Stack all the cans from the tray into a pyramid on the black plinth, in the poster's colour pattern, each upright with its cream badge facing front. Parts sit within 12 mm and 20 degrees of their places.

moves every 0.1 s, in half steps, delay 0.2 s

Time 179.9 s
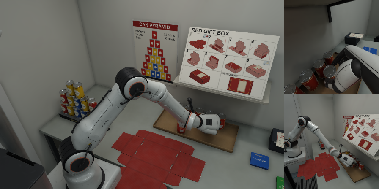C535 R586729492509573567599500487026t521534676i521601678m509561594r486558585l470558576e485610419

R490420487t503528493i505472493m500502498r499501497
R476422482t503527493i505473493m500502498r500502498l500500499
R457438478500498500500
R430442482500492500500i503472492
R405436487500484500500t503529493i503471492
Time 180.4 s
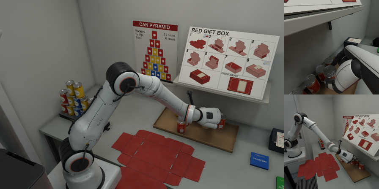C535 R585716490510573568599499486027t521534676i522601678m509563590r486559580l469559573e476601415

R392434496500476500500
R390438506501472502500
R390444516499468503500
R389446523499464503500
R388446529501462502500t503527493i504473493
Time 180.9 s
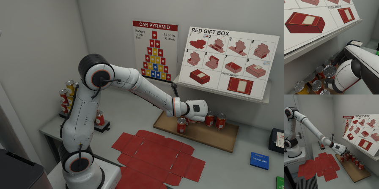C535 R559698487501573568600498500028t521534676i521601678m509564589r486561579l469559572e456588405

R387448531502460504500
R387450531502458504500t503526493i503474493
R387454531501456502500
R385454532501454502500
R386458534500456504500
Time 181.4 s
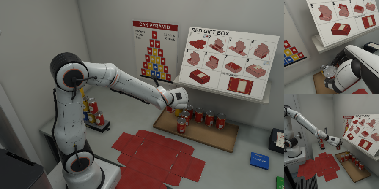C535 R529684494479574564595499532028t521534676i522601678m509564589r486561579l469559572e438582398

R383458533500456504500
R381462534501454502500
R379464535501452502500
R381468534502454504500
R378472533502454504500
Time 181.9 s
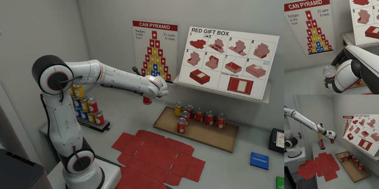C535 R496674503456574551575499566028t521533676i520601678m509564589r486561579l469559572e428581392

R376478532502454504500
R376484532502454504500
R374492533502452504500t502525494i504475494
R374500533501452502500
R374504533501454502500
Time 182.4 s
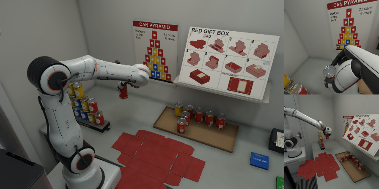C535 R462668511440574528542499591028t521533676i520601678m509564589r486561579l469559572e427581392

R371506532502454504500
R372508529502456504500
R380510528502460504500
R394508524502464504500
R425506515502476504500
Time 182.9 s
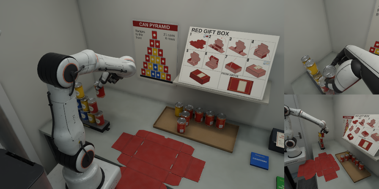C535 R427670518433575500500500600028t521533676i521601678m509564589r486561579l469559572e431582402

R453502509502488504500
R478500501
R495498498501498502500
hold
hold
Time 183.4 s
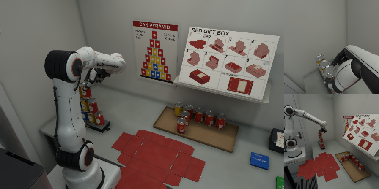C535 R409672521434574487480500598028t521533676i521601678m509564589r486561579l469559572e432583410

hold
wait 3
R503496496
hold
hold
hold
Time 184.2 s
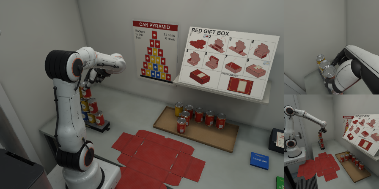C535 R409672521434574486480500598028t521533676i521601678m509564589r486561579l469559572e433583410

R496508502
R494518505
R495522503
R499518498
R503512496
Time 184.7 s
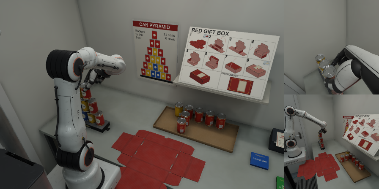C535 R408674522434574486479500598028t521533676i521601678m509564589r486561579l469559572e433584412

R503508496t501519496i503481496
R501506497t500506499i501494499
Rt500499500i500501500
Rt500499500
Rt500498500i500502500
R501502497t500498500i500502500
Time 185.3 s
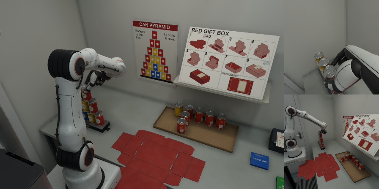C535 R408677522434573487480499598030t521532677i521603678m509564589r486561579l469559572e433584414

Rt500493500i500505500m500499503r500499502l500499502
Rt500492500i500507500m500499508r500496504
Rt500494500i500504500m500497510r500497509l501497507
Rt500498500m500499510r500499506l501499505
R501492497502502499500m500500508r500500504l502497505
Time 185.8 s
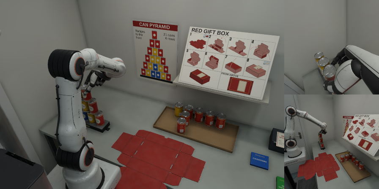C535 R408678522434574486480500598041t521524677i521609678m509563595r486558582l468558574e434584414

R501482497502504499500r500500503l501498504
R500472496501512497500m500500503
R499464494500522496500r500500503l500500503
R506460490501532493500r500500503
R524460489500538491500r500500503l500501502
